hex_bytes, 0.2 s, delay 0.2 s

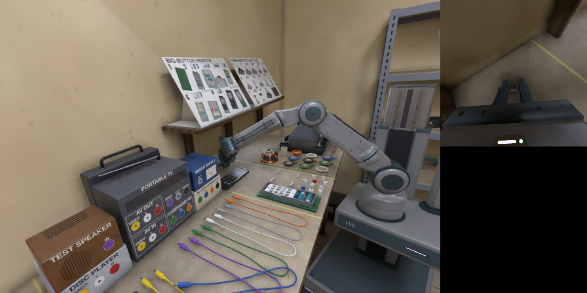R -45 454 977, -26 69 68, 93 0 36, 21. Base. Camera 479, -3 33 94, 100 9 0

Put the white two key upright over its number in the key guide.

7F97FE806800800800CE0800800800
